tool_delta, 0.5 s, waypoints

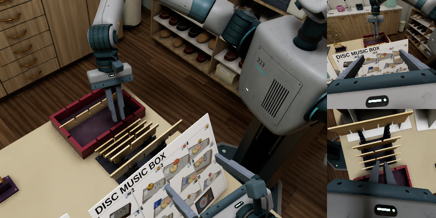R -98 743 582, 16 92 -37, -92 1 -39, 15. L 113 585 299, -41 51 75, 84 -11 53, 128. Camera 906, 5 77 64, 100 -7 0

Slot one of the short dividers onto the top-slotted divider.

R563481527469501572500 L500500500500500500500
